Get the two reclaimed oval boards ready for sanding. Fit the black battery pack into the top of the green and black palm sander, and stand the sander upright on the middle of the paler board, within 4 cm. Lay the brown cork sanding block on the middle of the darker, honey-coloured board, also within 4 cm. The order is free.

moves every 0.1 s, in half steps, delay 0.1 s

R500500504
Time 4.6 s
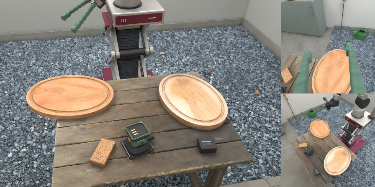C540 R426615494428556460447492584096e481501566

R511502499500498500500
R527508491500496500500
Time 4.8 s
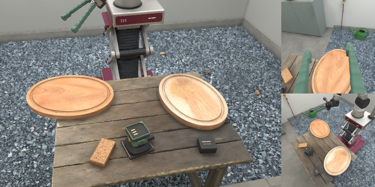C540 R427615494428556460447492584096e481501566

R551514480502492499500
R573522471501490497500
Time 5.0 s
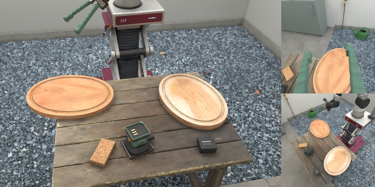C540 R431616492429557459445492583096e482501565

R588526465501486497500
R595528462501484497500
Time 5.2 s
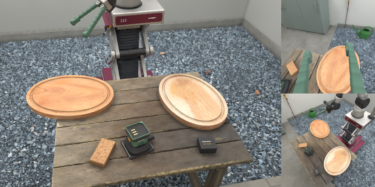C540 R442620487432558455440492580096e486503561

R597528461503482496500
R597528461503480496500
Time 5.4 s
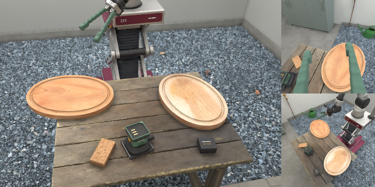C540 R450622483434558452436492577096e488504560

R597526461503480496500
R595528462503480496500
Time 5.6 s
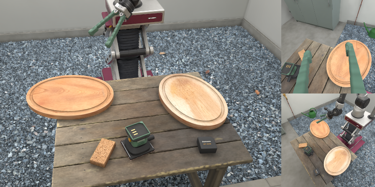C540 R461625479439560448431491572096e491507557

R595528462503480496500
R595528462502478495500
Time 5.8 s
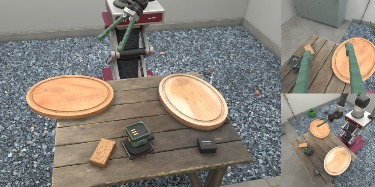C540 R472628474443561445426491566096e495509554

R600528462502476495500
R596528463503476496500
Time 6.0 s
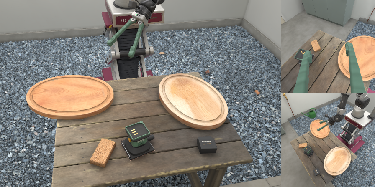C540 R483632469449563441420492560096e498512551

R596528463503476496500
R598528463503476494500
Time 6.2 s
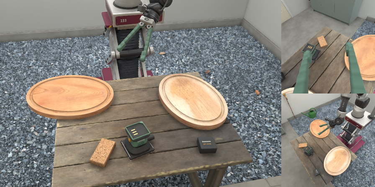C540 R493635465455564437415492553096e502515548

R597526461503478494500
R597526461503478496500e525554453
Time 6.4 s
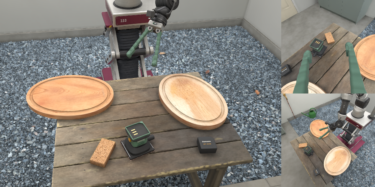C540 R504638460462566435411493545096e505518546

R596528463503476496500
R596528463502476495497
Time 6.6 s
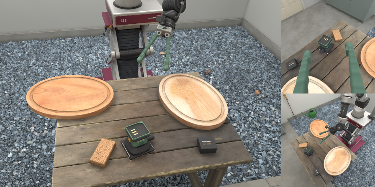C540 R518642455470567433407493535096e509523541

R598526463502476495500
R596526463502478495496
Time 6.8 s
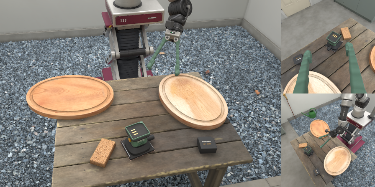C540 R526645451475568431405494529093e510525540

R594528464502480495500
R596528463503478496500
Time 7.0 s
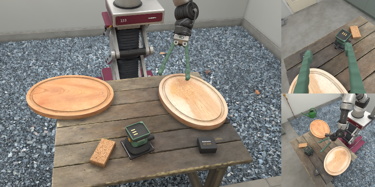C540 R540649446483570430402496520092e515532536

R594530460503478496500
R591532459502480495500
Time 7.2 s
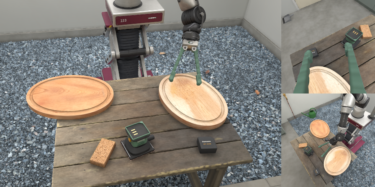C540 R548651442488570430401496514092e517535535

R586536457500482496500e525596458
R581538456501484497500
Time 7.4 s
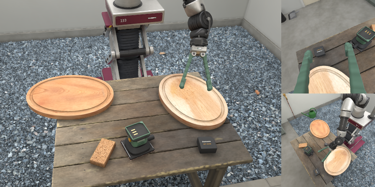C540 R558655437494571430400498507092e521541532

R565540457501486497500
R546538458500488496500
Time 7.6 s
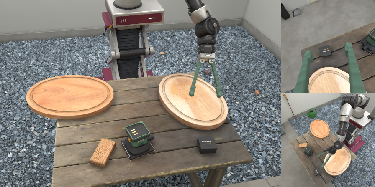C540 R567660432498572431400498501092e523549529

R524534467500490496500
R505524479499494498500
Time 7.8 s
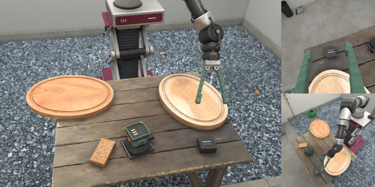C540 R572665426502572431400499497092e525560526

R500512491499496498500
R497504499
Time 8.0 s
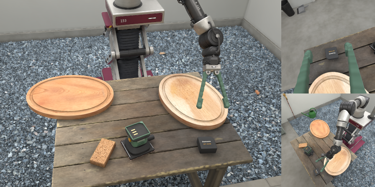C540 R572667425503573431400500496092e525561525

hold
hold
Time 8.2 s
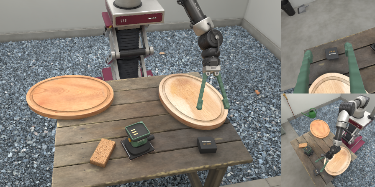C540 R572667424503572431400500495092e525562524

hold
hold
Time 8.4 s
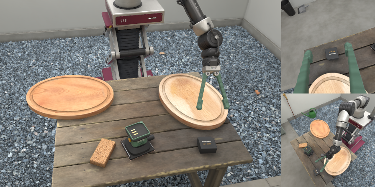C540 R572667424504572431400500495092e525562524

hold
R498496510
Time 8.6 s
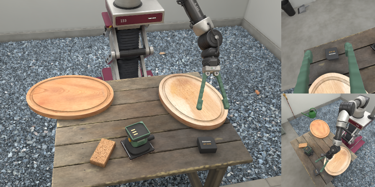C540 R572667424504572431400500495092e525562524

hold
R499496507
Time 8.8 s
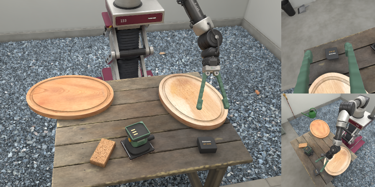C540 R572667424504572431400500495092e525562525

hold
hold
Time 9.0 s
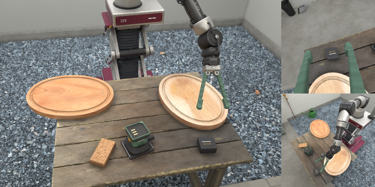C540 R572667424504572431400500495092e525562525

R497500506
R497508506e495550487
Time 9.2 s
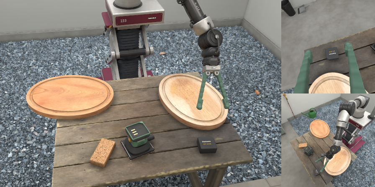C540 R572667424504572431400500495092e525562525

R498522505e495566487
R499540507e498580488
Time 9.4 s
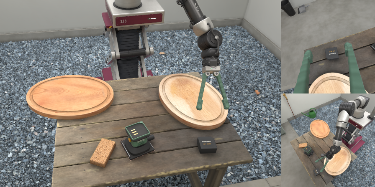C540 R572669424504572431400500495092e525563524

R499548507e502586487
R498550505e502588487
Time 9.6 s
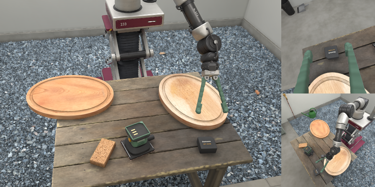C540 R572674424504573431400500495092e524567524

R498542505e501582488
R497536508e499576489
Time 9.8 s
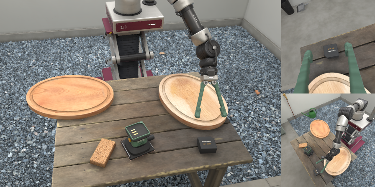C540 R572681424504572431400500495092e525575524

R497538508e500578491
R498538505e499578489
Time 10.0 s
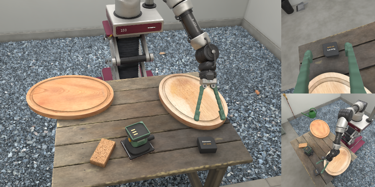C540 R572685424504572431400500495092e525580524

R498530505e499572489
R497514506e497556490
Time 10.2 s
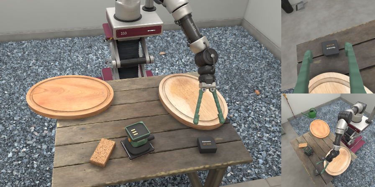C540 R572688424504572431400500495092e525582524

hold
hold
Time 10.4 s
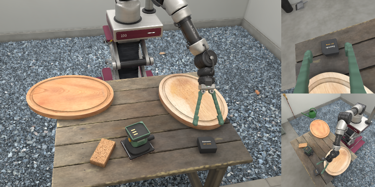C540 R572690424504572431400500495092e525585524

hold
hold
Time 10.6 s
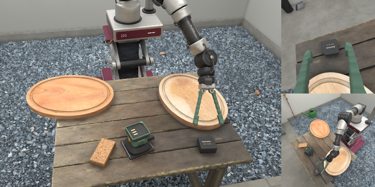C540 R572689424504572431400500495092e524585524

R500512496500500500497
R499526485
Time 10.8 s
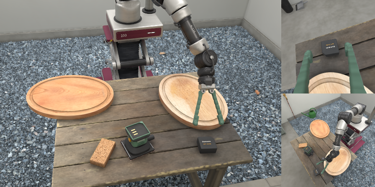C540 R572690424504572431400500495092e524585524

R498542474
R499546464
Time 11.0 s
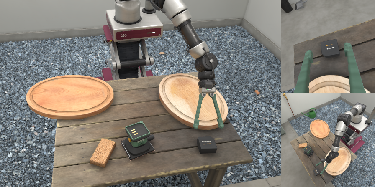C540 R572694421503573431400500495089e525589523

R499546464
R499542469
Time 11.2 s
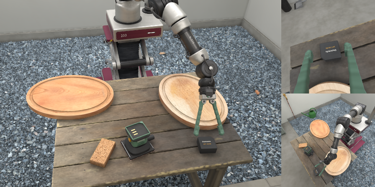C540 R573699416503573432400500495089e525597521

R497532477
R496524484
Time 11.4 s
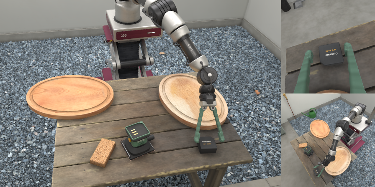C540 R573705411503573432400500495089e525611520

R496516493
R496510500
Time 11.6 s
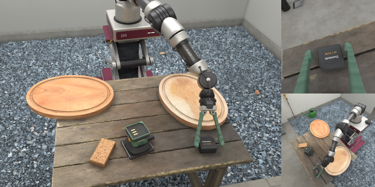C540 R573707409503573432400500495089e526614520

hold
hold
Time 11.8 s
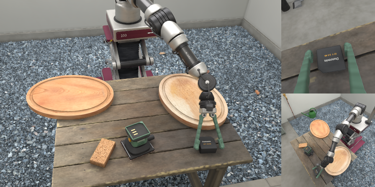C540 R573708408503573432400500495089e526619521

hold
R497494515500500500460
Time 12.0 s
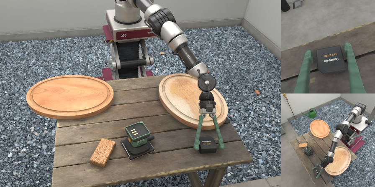C540 R573708408503573431400500495089e526619521

R497494515500500500460
R495494516500500500460
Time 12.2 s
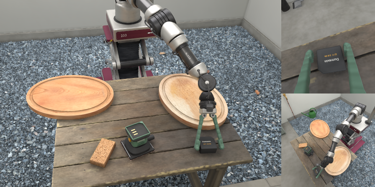C540 R573708407503573432400500495077e526620521

R498494517498498501490
R496494518498498501490
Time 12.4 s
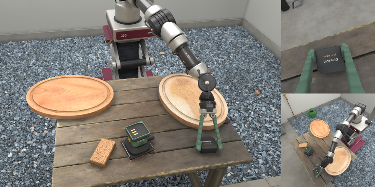C540 R573708408503573432400500495071e526620521

R496494518500500500490
hold
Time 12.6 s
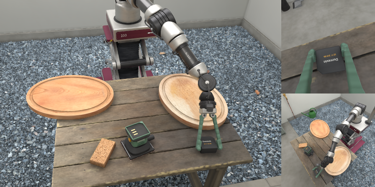C540 R573708408503573432400499495071e526620521

hold
hold
